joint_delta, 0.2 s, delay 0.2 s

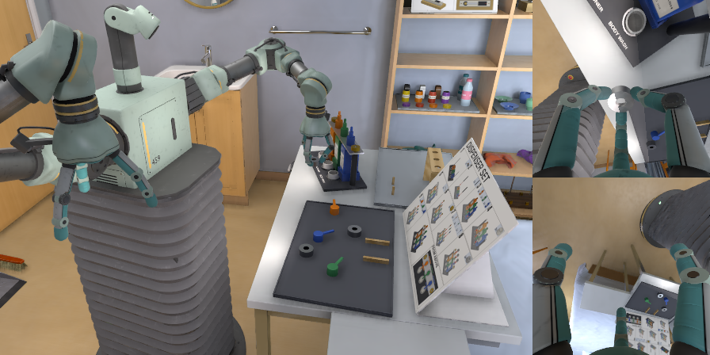R joints 168 73 -126 113 -130 165 57, 278 -418 1175, 0 0 -100, 0 100 0, 142, tips 0 -82 147, 71 41 147, -71 41 147. L joints 119 66 -124 117 -110 94 40, 413 359 926, 1 -1 -100, 93 37 0, 33, tips 0 23 146, 20 -12 146, -23 -13 146. Torso joints 318. Base. Camera 764 -868 1537, -35 81 -47, 93 38 -2

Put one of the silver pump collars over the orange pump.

R499499501499500499500500t500500500 L601597486383445668492485t500488495i485509492m516508493 B500500500
